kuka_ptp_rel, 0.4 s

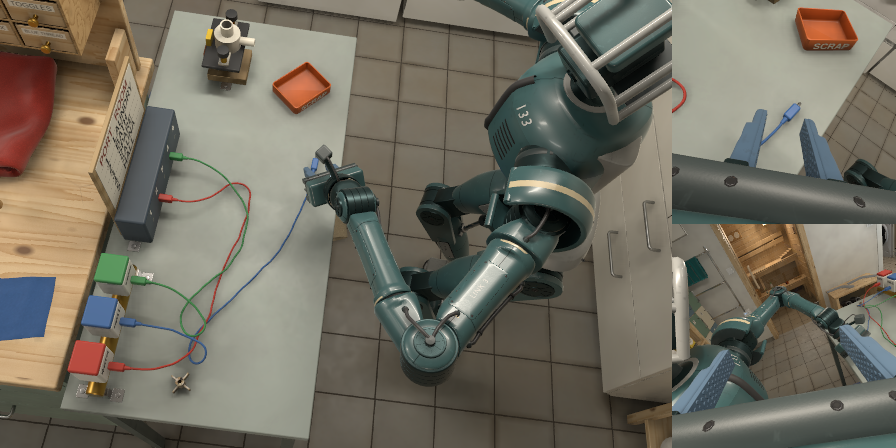R joints 65 31 -9 119 -58 79 5, 303 -81 1304, -14 98 -17, 98 11 -17, 110. L joints 91 71 -103 126 -105 31 11, 455 163 960, 49 -58 -65, -76 -65 0, 36. Torso joints 377. Base. Camera 319 807 2098, 5 -43 -90, -95 -31 9

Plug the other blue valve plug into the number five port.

R: PTP_REL {A1 -0.08, A2 0.05, A3 0.07, A4 0.18, A5 0.02, A6 -0.05, A7 0.05}
L: PTP_REL {A1 -0.87, A2 -1.83, A3 -2.20, A4 -3.47, A5 10.68, A6 -2.86, A7 -15.66}
